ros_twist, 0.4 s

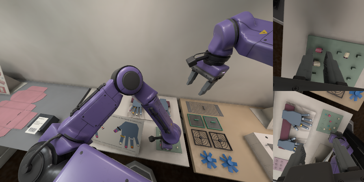R 498 -97 423, 0 0 -100, -71 -71 0, 60. L 332 -61 42, 0 0 -100, 96 28 0, 25. Base. Camera 124 31 706, 63 27 -73, 40 -92 0

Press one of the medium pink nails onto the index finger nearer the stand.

right_twist: {linear: {x: 0.000, y: 0.000, z: 0.000}, angular: {x: 0.00, y: 0.00, z: 0.00}}
right_gripper: {position: 0.060}
left_twist: {linear: {x: 0.000, y: -0.001, z: -0.033}, angular: {x: -0.01, y: 0.00, z: 0.01}}
left_gripper: {position: 0.025}
cmd_vel: {linear: {x: 0.000, y: 0.000}, angular: {z: 0.000}}
